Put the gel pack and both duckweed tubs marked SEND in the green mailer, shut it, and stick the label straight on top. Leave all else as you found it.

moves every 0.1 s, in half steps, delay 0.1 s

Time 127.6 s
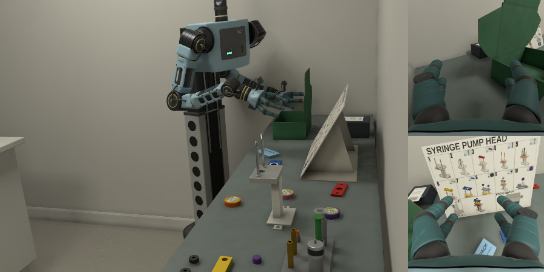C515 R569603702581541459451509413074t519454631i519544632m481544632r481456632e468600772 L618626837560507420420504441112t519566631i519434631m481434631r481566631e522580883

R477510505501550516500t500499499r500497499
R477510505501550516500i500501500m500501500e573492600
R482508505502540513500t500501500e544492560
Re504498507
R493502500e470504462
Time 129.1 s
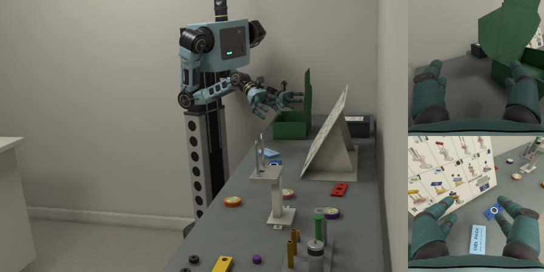C515 R562606703549551430418500442074t519455631i519544631m481544631r481455631e477600786 L618626837560507420420504441112t519566631i519434631m481434631r481566631e522580883

R497508502508502504500
R493522504520504513500e519506490
R488534508532506520500e533508485
R487542509537508524500
R485546510541508526500
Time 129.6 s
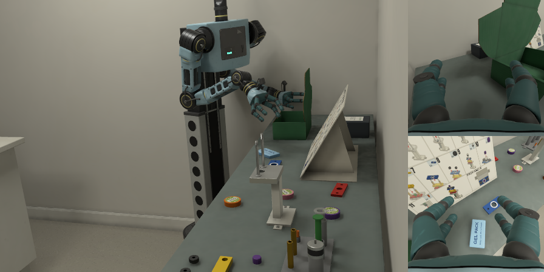C515 R561610704543563436417501445074t519455631i519544631m481544631r481455631e481601784 L618626837559507420420504441112t519566631i519434631m481434631r481566631e522580883

R484546513542508527500
R484546513542508527500
R486546512542508527500
R487550509541508526500e548504464
R488552508541508526500e536504450
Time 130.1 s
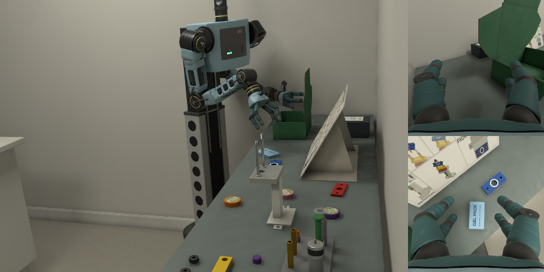C515 R557620707527585454414500449074t519455631i519544631m481544631r481455631e491602781 L618626837560507420420504441112t519566631i519434631m481434631r481566631e522580883

R491558504533506521500e519504452
R494566499523504513500e505504468
R497560495
R498540497
hold
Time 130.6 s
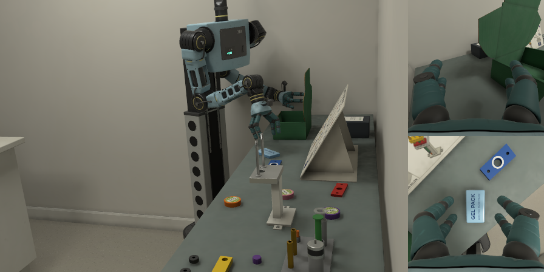C515 R556631707518593467412500452074t519455631i519544631m481544631r481455631e493603775 L618626837559507420420504441112t519566631i519434631m481434631r481566631e522580883

hold
hold
hold
R504534495
R508564490497500499500
R509582489
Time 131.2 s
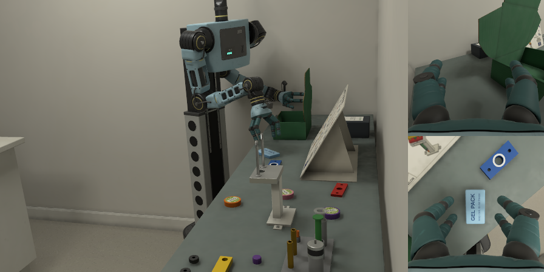C515 R557634707518593468412500452074t519455631i519544631m481544631r481455631e493603775 L618626837559507420420504441112t519566631i519434631m481434631r481566631e522580883

R507578488
R506562491
R503546493
R502528496
hold
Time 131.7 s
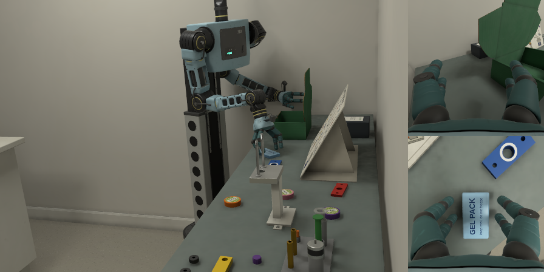C515 R558647705518593467412500452074t519455631i519544631m481544631r481455631e492603775 L618626837559507420420504441112t519566631i519434631m481434631r481566631e522580883

hold
Rt500507500i500495500m500495500r500506500
Rt500513500i500489500m500489500r500512500
Rt500512500i500489500m500489500r500512500
Ri500489500m500489500r500511500
